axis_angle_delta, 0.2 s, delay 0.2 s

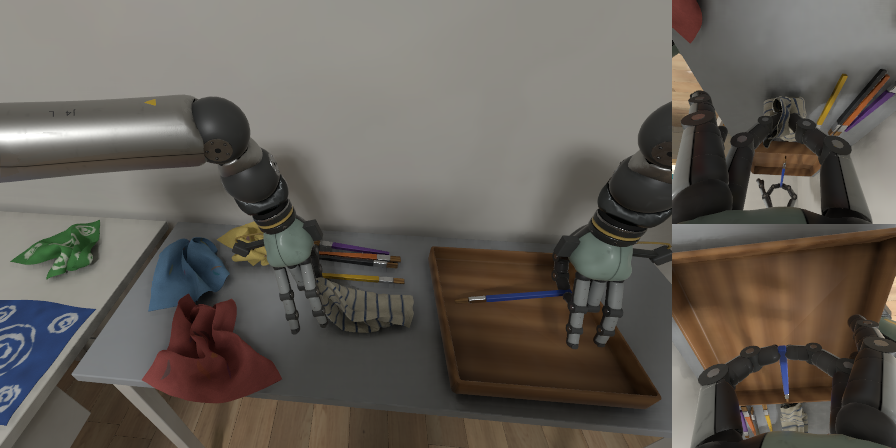R 516 -353 90, 0 0 -100, -100 1 0, 3, tips 0 -13 128, 23 77 145, 0 8 130, -23 87 141. L 504 75 94, -1 -34 -94, 100 -1 0, 0, tips 0 13 146, 23 -86 142, 0 -4 148, -23 -77 145. Base. Camera 139 7 552, 75 7 -65, 9 -100 0

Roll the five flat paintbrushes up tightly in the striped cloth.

right position: 0.0 -0.2 -0.1; rotation: -0.86 -0.51 0.00 0.1; gripper: 0.0; thumb: 0.0 0.9 -0.5; index: 0.0 0.1 0.0; middle: 0.0 -1.5 -1.0; ring: 0.0 0.1 0.0
left position: 0.0 -0.1 0.0; thumb: 0.0 -1.9 -0.9; index: 0.0 -0.2 -0.2; middle: 0.0 2.9 -1.7; ring: 0.0 0.0 0.0
